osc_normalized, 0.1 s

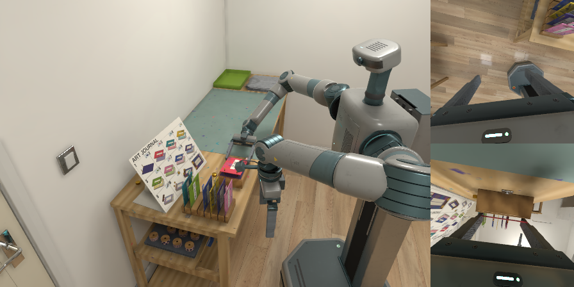R 520 -300 69, 34 91 -25, -94 35 0, 107. L 473 310 289, 0 0 -100, 0 -100 0, 128. Base. Camera 612 986 1013, 1 -84 -55, -100 1 -4

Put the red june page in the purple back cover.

[0.000, 0.001, 0.003, -0.059, 0.017, -0.006, -0.48, 0.000, 0.000, 0.000, 0.000, 0.000, 0.000, -1.00, 0.000, 0.000, 0.000]
